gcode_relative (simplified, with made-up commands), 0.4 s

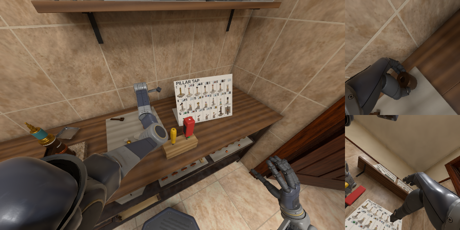R 378 -236 175, 70 71 7, -12 2 99, 96, tips 15 -12 123, 21 106 124, 4 106 125, -13 107 122, -28 104 102. L 687 409 73, 0 0 -100, -84 -55 0, 41, tips 16 -18 124, 25 -74 126, 6 -74 125, -10 -42 56, -22 -42 51. Base. Head 18 44. Camera 113 26 614, 68 22 -70, 31 -95 0

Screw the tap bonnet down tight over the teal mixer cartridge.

T2 G91 G1 X-34.3 Y-5.9 Z62.1 A0.0 B-0.2 C5.9 S26.6
